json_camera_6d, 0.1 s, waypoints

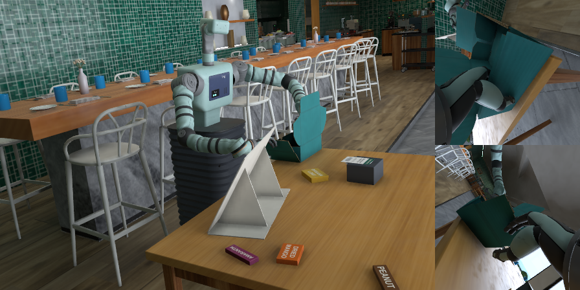R 244 29 1933, 71 55 44, 39 -83 39, 45, tips 13 12 105, 18 68 105, 3 73 105. L 485 -12 2210, 49 87 7, 53 -36 77, 3, tips 9 -33 103, 15 -48 102, 2 -49 103. Base. Camera 642, -10 -96 -26
{"right": {"position": [0.244, 0.029, 1.933], "rotation": [-0.582, 0.107, 0.806, 0.392, -0.831, 0.394], "gripper": 0.045, "thumb": [0.013, 0.012, 0.105], "index": [0.018, 0.068, 0.105], "middle": [0.003, 0.073, 0.105]}, "left": {"position": [0.485, -0.012, 2.210], "rotation": [-0.693, 0.338, 0.637, 0.529, -0.361, 0.768], "gripper": 0.003, "thumb": [0.009, -0.033, 0.103], "index": [0.015, -0.048, 0.102], "middle": [0.002, -0.049, 0.103]}, "base": [0.000, 0.000, 0.000]}

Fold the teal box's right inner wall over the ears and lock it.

{"right": {"position": [0.257, 0.017, 1.937], "rotation": [-0.581, 0.112, 0.806, 0.370, -0.846, 0.384], "gripper": 0.043, "thumb": [0.013, 0.011, 0.105], "index": [0.017, 0.068, 0.105], "middle": [0.003, 0.067, 0.105]}, "left": {"position": [0.485, -0.007, 2.211], "rotation": [-0.693, 0.333, 0.639, 0.535, -0.357, 0.766], "gripper": 0.001, "thumb": [0.018, -0.065, 0.083], "index": [0.017, -0.034, 0.096], "middle": [0.003, -0.041, 0.100]}, "base": [0.000, 0.000, 0.000]}
